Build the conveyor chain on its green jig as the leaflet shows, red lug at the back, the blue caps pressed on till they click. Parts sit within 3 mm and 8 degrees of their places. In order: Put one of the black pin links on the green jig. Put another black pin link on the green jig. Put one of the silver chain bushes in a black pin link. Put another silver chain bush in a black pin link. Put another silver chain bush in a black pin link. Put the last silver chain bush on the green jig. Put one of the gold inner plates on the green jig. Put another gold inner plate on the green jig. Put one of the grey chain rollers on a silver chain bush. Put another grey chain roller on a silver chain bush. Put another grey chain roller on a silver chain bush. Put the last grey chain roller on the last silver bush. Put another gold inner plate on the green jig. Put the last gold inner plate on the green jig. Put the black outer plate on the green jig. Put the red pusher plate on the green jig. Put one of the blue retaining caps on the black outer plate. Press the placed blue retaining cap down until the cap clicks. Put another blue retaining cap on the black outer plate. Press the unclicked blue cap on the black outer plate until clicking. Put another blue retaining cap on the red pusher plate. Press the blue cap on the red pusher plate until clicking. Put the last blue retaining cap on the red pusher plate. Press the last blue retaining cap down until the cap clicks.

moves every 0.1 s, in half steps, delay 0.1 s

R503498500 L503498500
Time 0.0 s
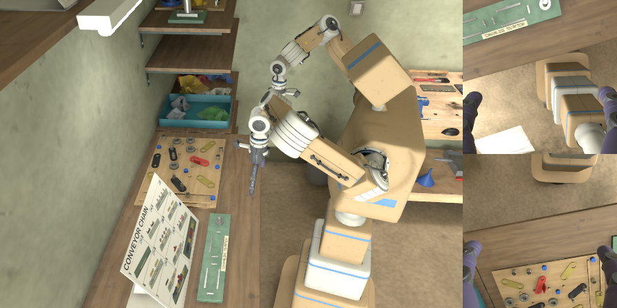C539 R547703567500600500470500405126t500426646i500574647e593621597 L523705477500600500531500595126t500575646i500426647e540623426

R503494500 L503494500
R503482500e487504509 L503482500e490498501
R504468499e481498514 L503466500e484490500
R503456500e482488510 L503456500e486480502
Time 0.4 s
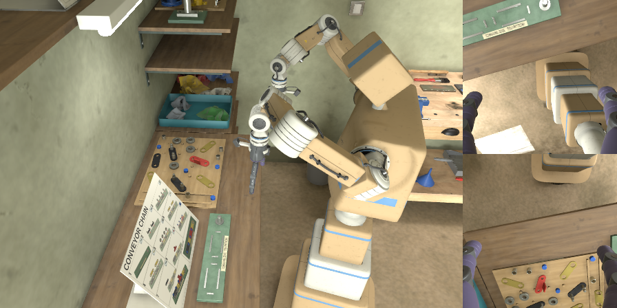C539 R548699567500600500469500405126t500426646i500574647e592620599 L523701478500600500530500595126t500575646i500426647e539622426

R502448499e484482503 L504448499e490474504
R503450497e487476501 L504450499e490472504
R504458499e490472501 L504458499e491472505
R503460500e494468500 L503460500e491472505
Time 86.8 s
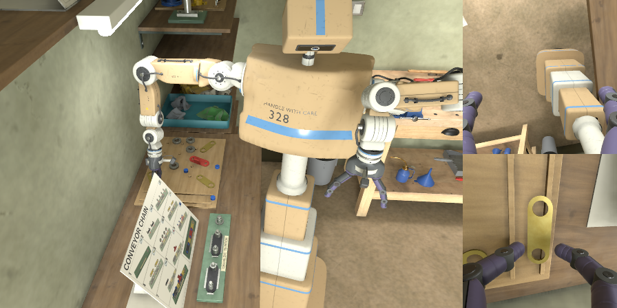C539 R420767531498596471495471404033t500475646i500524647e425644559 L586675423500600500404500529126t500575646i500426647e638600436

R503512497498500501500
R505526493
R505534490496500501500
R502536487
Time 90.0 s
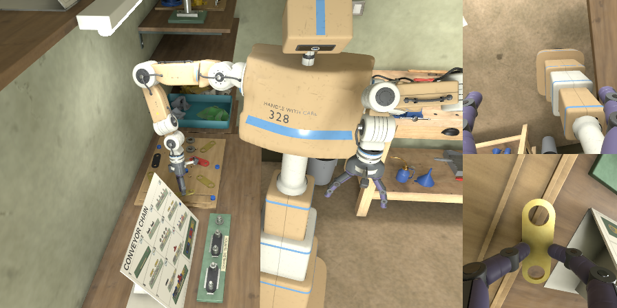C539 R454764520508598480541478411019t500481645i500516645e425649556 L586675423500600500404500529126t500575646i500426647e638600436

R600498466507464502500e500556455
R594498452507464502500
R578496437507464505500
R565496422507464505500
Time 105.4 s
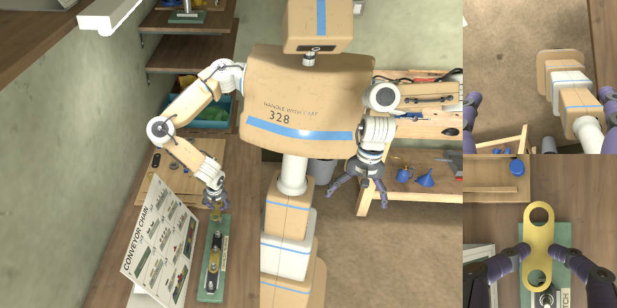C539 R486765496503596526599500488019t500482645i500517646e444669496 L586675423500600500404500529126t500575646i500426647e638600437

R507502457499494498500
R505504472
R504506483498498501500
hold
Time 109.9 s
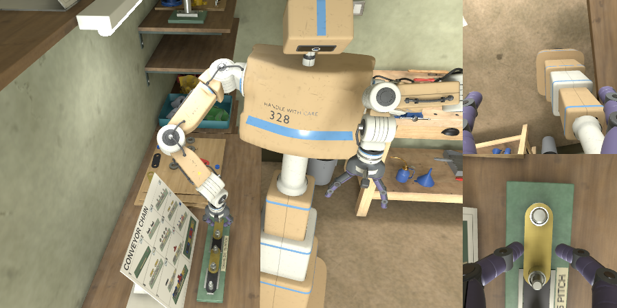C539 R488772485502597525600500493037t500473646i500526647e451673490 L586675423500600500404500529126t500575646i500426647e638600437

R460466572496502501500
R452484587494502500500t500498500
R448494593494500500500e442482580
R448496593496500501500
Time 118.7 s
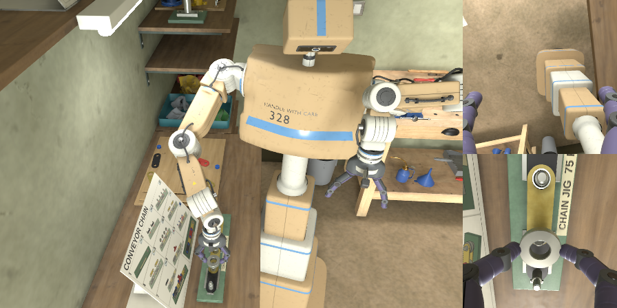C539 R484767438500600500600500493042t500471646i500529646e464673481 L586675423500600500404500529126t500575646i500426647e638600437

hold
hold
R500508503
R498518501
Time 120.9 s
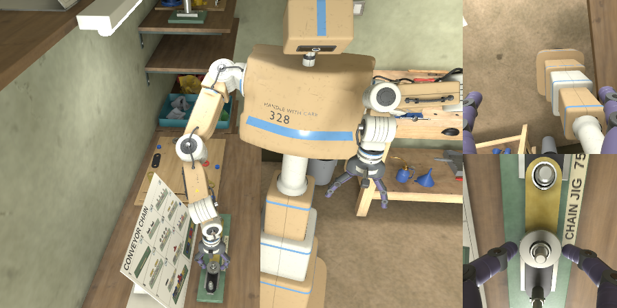C539 R484777438500600500600500493051t500466646i500533647e469677481 L586675423500600500404500529126t500575646i500426647e638600437

hold
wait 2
R503472503
R501448507t500498500i500502500
R496442535500502500500e445476516
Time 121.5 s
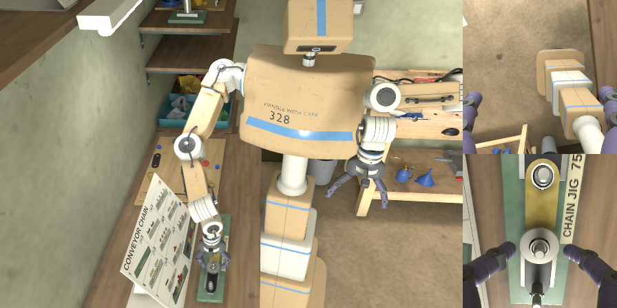C539 R484771438500600500600500493054t500465646i500535647e465675481 L587675423500600500404500529126t500575646i500426647e638600437

R491450569t500499500
R487466594502502499500
R486488605502502499500e434496555
R486498611502504499500e441494554
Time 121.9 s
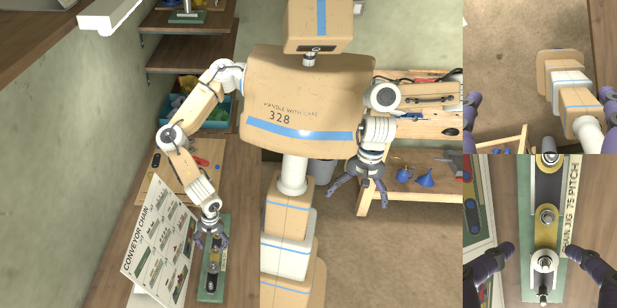C539 R482764456499600499600500491056t500463646i500536646e449673492 L586675423500600500404500529126t500575646i500426647e638600437

R488498614
R488498614503504500500
R487498613
R487498610502502499500
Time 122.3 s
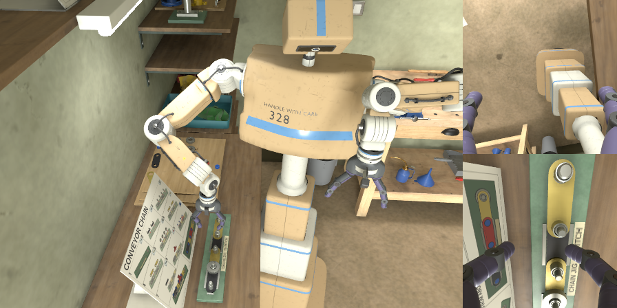C539 R479764480499600499599501489056t500464646i500536646e438673506 L586675423500600500404500529126t500575646i500426647e638600437

R488498614502504499500
R487498610
R486498608502502499500
R484498610500504500500
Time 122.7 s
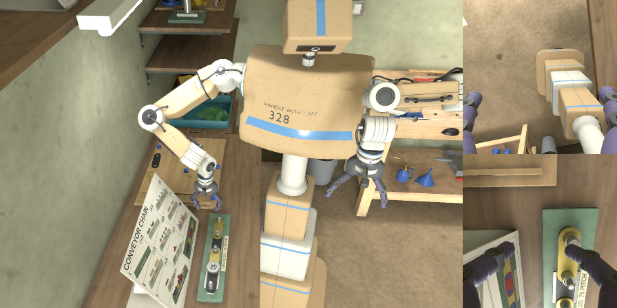C539 R476764501500600500599500487056t500464646i500536646e432672520 L586675423500600500404500529126t500575646i500426647e638600437

R484498610500504500500
R483498611
R481498609500502497500
R477498605499504498500
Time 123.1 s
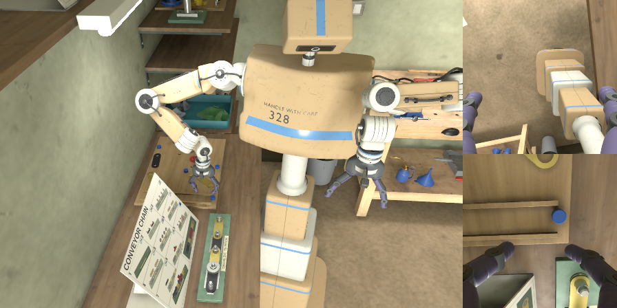C539 R471764528500600501599500484056t500464646i500536646e426662546 L586675423500600500404500529126t500575646i500426647e638600437

R475498605
R473496606497502500500
R473496606497504500500
R472498607
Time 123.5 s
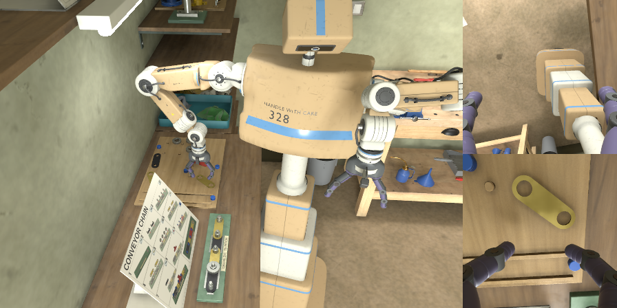C539 R465764551500600501598500481056t500464646i500536646e426651558 L586675423500600500404500529126t500575646i500426647e638600437

R472498607498502501500
R473496606498504501500
R473496606
R474498607
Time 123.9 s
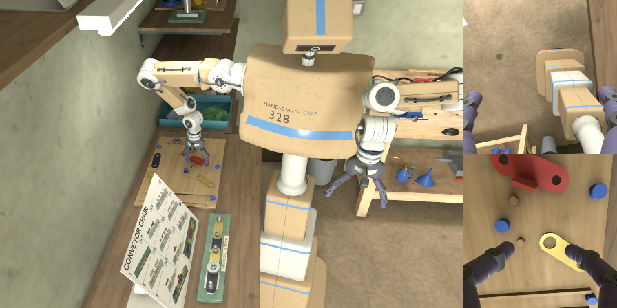C539 R459764571500600501598500479056t500464646i500536646e427649561 L586675423500600500404500529126t500575646i500426647e638600437

R476498606500504500500
R477498608
R476498606498504501500
R474502607498504501500
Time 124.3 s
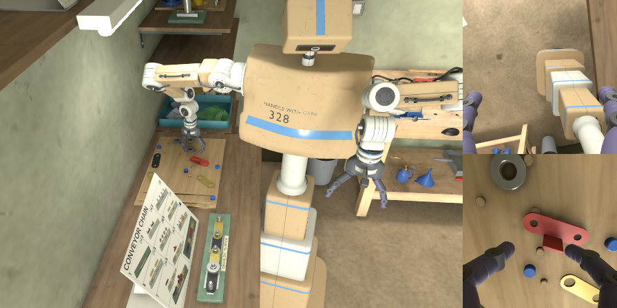C539 R453764594500600500597500477056t500464646i500536646e429654565 L586675423500600500404500529126t500575646i500426647e638600437

R478506602
R483514578501502502500
R489518552
R494512527
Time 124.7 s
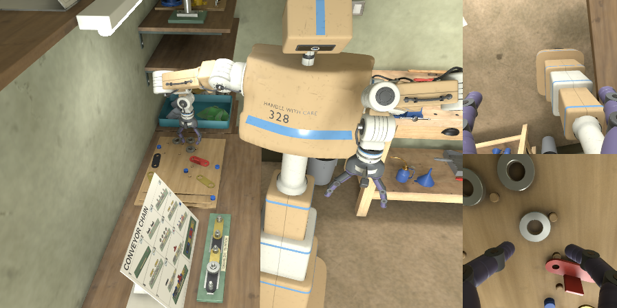C539 R449767613501600499597499475056t500464646i500536646e435663572 L586675423500600500404500529126t500575646i500426647e638600437

R499504508
R501500502501502502500
hold
hold
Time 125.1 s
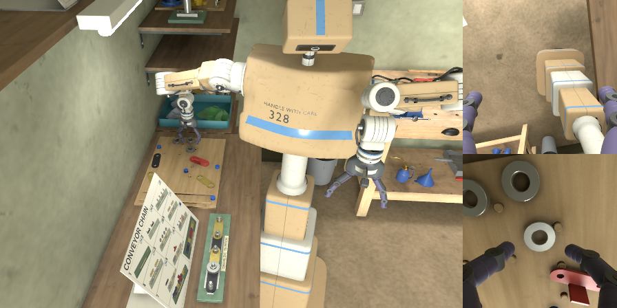C539 R448768615501600500597500474056t500464646i500536646e437666574 L586675423500600500404500529126t500575646i500426647e637600437

hold
hold
R503498497
hold
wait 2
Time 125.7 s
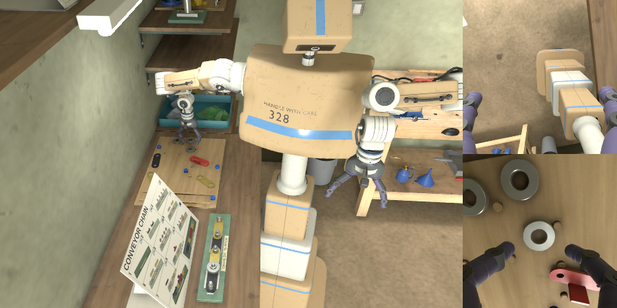C539 R448768615500600500597500474056t500464646i500536646e437666574 L586675423500600500404500529126t500575646i500426647e637600437

R501512502
R501526502
R503536500
R503538500t500505500i500495500
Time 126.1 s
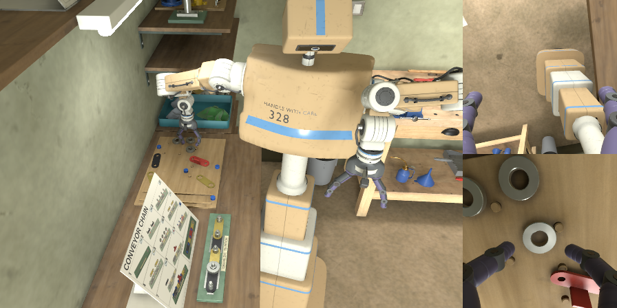C539 R448772615500600500597500474056t500464646i500536646e439669575 L586675423500600500404500529126t500575646i500426647e637600437

R503532500
R501518502t500505500i500495500
R501508502t500505500i500495500
Rt500505500i500495500
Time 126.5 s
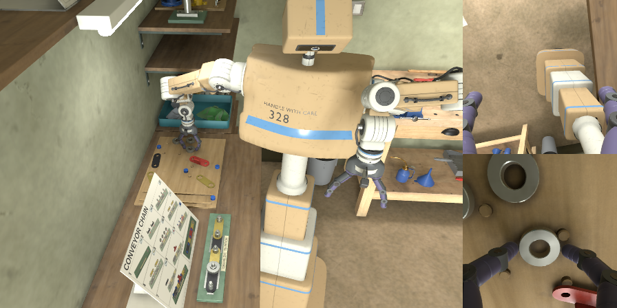C539 R448779615500600500597500474047t500468646i500532647e442672575 L586675423500600500404500529126t500575646i500426647e637600437

Rt500502499i500496499
Rt500509498i500486497
Rt500516496i500477493
Rt500518495i500474492
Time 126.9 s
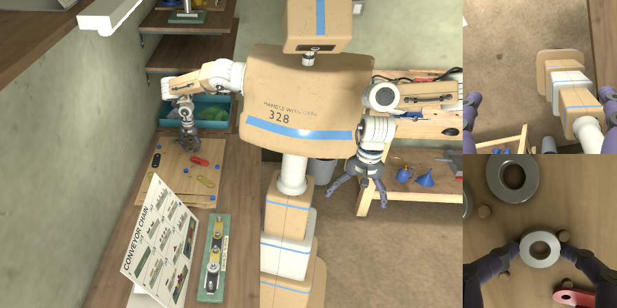C539 R448779615500600500597500474043t500470646i500529646e442672575 L586675423500600500404500529126t500575646i500426647e637600437

Rt500519494i500473491
hold
hold
R501476502
R503454497
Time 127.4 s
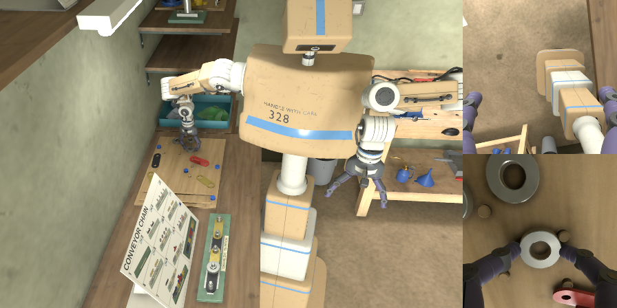C539 R448779615500600500597500475041t500471646i500529646e441671575 L586675423500600500404500529126t500575646i500426647e637600437

R509438474498498501500
R516434446500496500500
R521454421500496500500
R525478404
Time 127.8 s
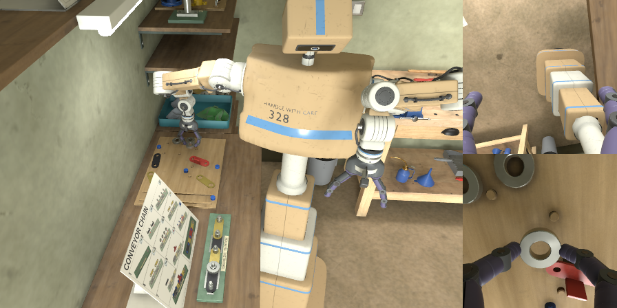C539 R450766607499600501597501476041t500471646i500529646e432659569 L586675423500600500404500529126t500575646i500426647e637600437

R527492397499498498500
R527496394499496498500
R528496393499496498500
R527496397499496498500
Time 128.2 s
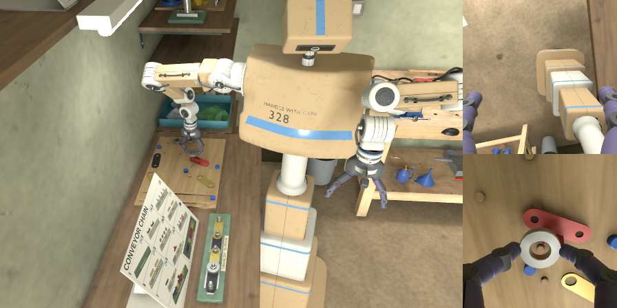C539 R455765584499600501598501479041t500471646i500529646e427651563 L586675423500600500404500529126t500575646i500426647e637600437

R527498397
R528498396499496498500
R530498394
R528498396500496500500
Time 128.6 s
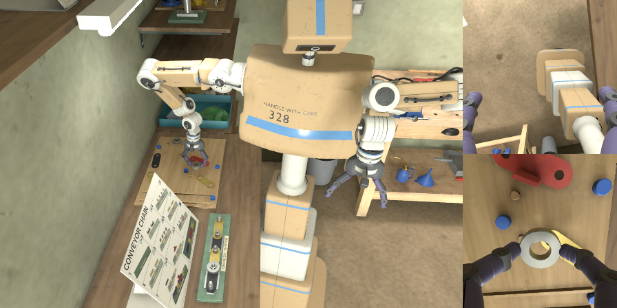C539 R460765564500600500598500481041t500471646i500529646e426649561 L586675423500600500404500529126t500575646i500426647e638600437

R527498397
R528496396499498498500
R528496398499496498500
R528498398500496500500
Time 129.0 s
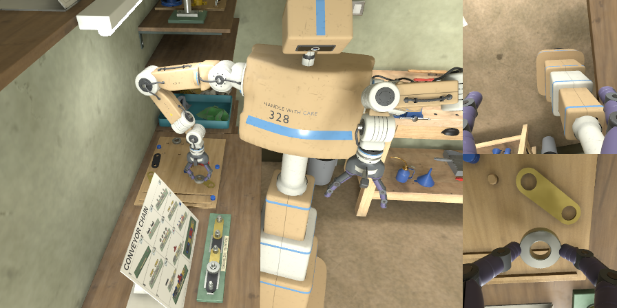C539 R466765540500600500599500483041t500471646i500529646e426654556 L586675423500600500404500529126t500575646i500426647e638600437

R527498400503496500500e508564418
R527498394503496500500e515564402
R525498395501496502500e522556398
R528498398
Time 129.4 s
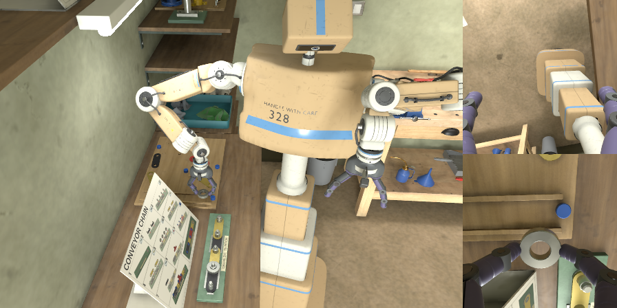C539 R472765514500600499599499487041t500471646i500529646e429670535 L586675423500600500404500529126t500575646i500426647e638600437

R528498401501498502500
R528498398501496502500
R530498397e539514402
R528498398500496500500e538496400
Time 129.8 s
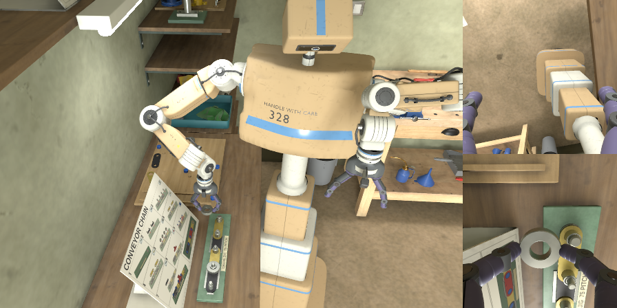C539 R476765494500600500599500488041t500471646i500529646e434675520 L586675423500600500404500529126t500575646i500426647e638600437

R526496403500496500500e537486406
R524496410e541488419
R521496421500498500500
R519498433
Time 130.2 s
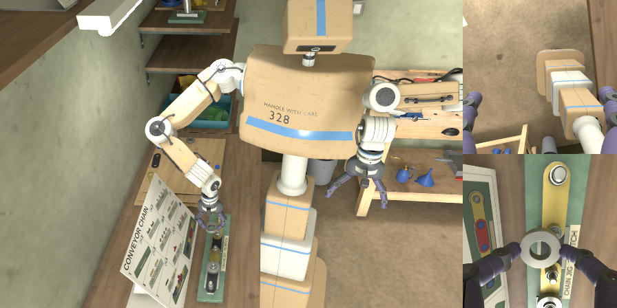C539 R482765472500600500600500491041t500471646i500529646e443674500 L586675423500600500404500529126t500575646i500426647e638600437

R515500447498498501500
R513502460
R508504472
R504504483499498498500
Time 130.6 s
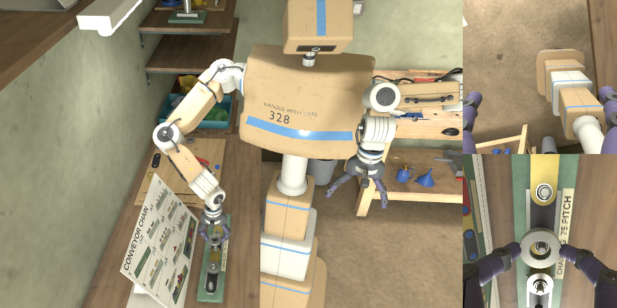C539 R485766459500600501600500492041t500471646i500529646e450674492 L586675423500600500404500529126t500575646i500426647e638600437

R503500495
R501498502498500501500
hold
hold
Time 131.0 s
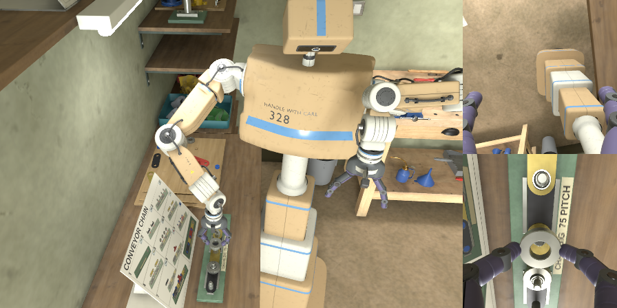C539 R486767457500600500600500493041t500471646i500529646e452674491 L586675423500600500404500529126t500575646i500426647e638600437

R501496502
hold
R500502500
R498514501
R498520501
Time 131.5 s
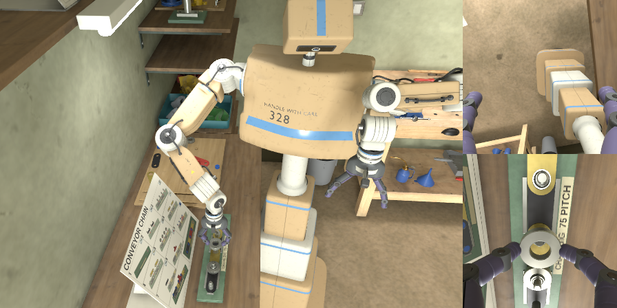C539 R486768457500600500600500492041t500471646i500529646e452674490 L586675423500600500404500529126t500575646i500426647e638600437

R501520502
R503514503
R500508503
R501508502
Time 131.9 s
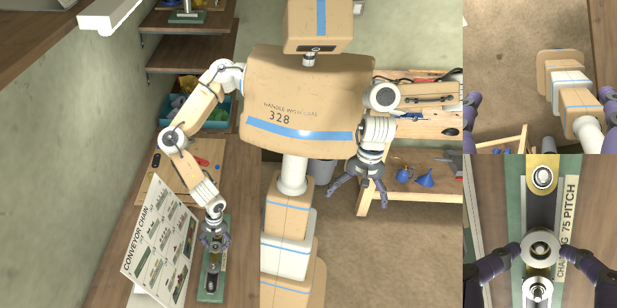C539 R485772457500600500600500492041t500471646i500529646e453677491 L586675423500600500404500529126t500575646i500426647e638600437

R501512502
R500512503
R500510503
R501506502
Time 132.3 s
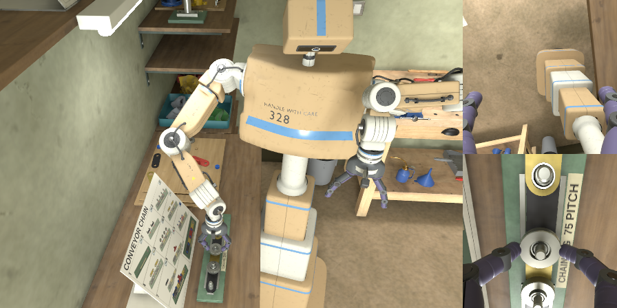C539 R485776457500600500600500493041t500471646i500529646e455678491 L586675423500600500404500529126t500575646i500426647e638600437

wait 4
R500498503
hold
R500496503
hold
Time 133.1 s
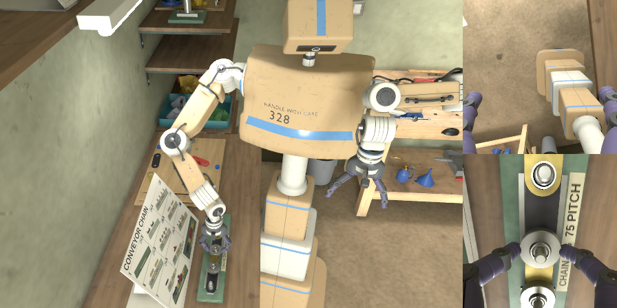C539 R485777457500600500600500493041t500471646i500529646e455678491 L586675423500600500404500529126t500575646i500426647e638600437

hold
Rt500514496i500479494
Rt500505499i500493499
Rt500499500i500501500
Rt500497500i500503500
Rt500495500i500505500
hold
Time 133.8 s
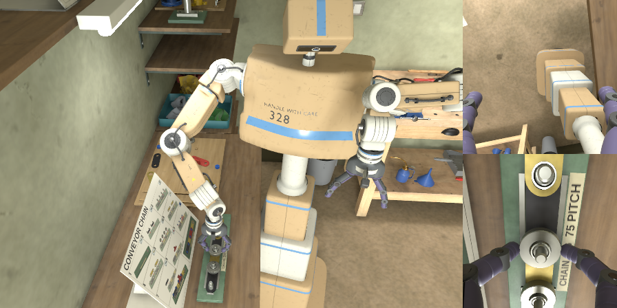C539 R485776457500600500600500493047t500469646i500532647e455678491 L586675423500600500404500529126t500575646i500426647e638600437

hold
hold
Rt500499500
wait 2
R500472503
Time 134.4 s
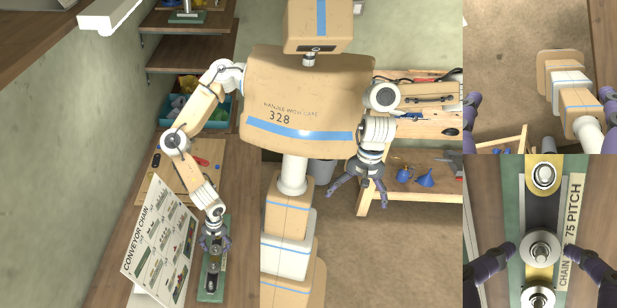C539 R485776457500600500600500493053t500465646i500535647e455678491 L586675423500600500404500529126t500575646i500426647e638600437

R499448508500502500500t500499500i500501500
R492442536500510500500
R483450568498518501500
R475468593497526500500i500501500
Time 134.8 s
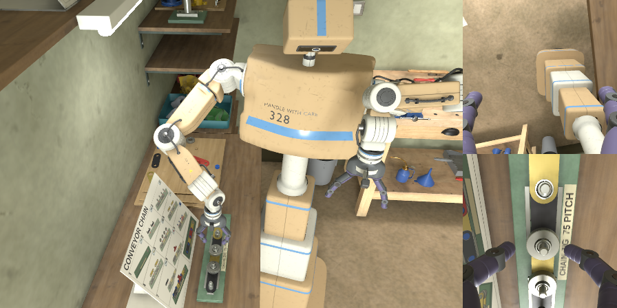C539 R483765464499600499599501485055t500464646i500535647e446675496 L586675422500600500404500529126t500575646i500426647e638600437

R473488606497530500500
R471498610498530501500
R471500613498530501500e454488581
R473498609497530500500
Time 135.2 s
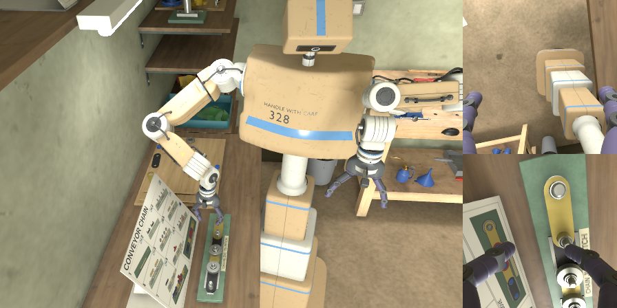C539 R477764487498600496593501464055t500464646i500536647e435674514 L586675423500600500404500529126t500575646i500426647e638600437

R473498609497530500500
R473498612498530501500
R471498610498528501500
R470498609496530501500
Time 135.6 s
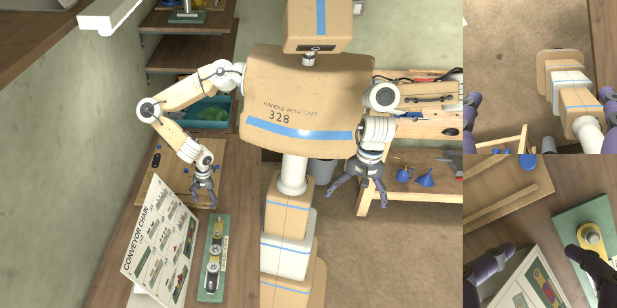C539 R471764508496600495584501446055t500464646i500536647e429670529 L586675423500600500404500529126t500575646i500426647e638600437

R470498609496530501500
R469496610497530503500
R467496606497530503500
R465496605496530501500
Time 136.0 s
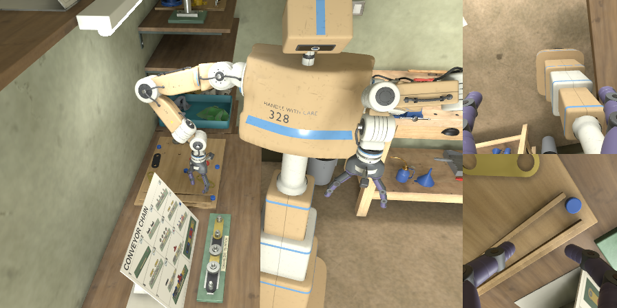C539 R464764531493600495569501428056t500464646i500536647e426658551 L586675423500600500404500529126t500575646i500426647e638600437

R463498607494528502500
R463498607495528504500
R465498605495530504500
R465498605495530504500
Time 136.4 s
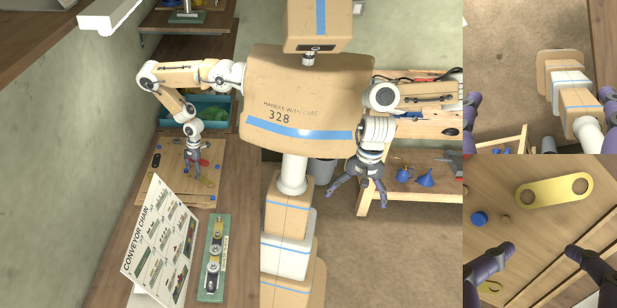C539 R456764554490599495551501414056t500464646i500536647e426650560 L586675423500600500404500529126t500575646i500426647e638600437

R466496604497528505500
R467496606498530504500
R469498604498530504500
R467498606498530504500
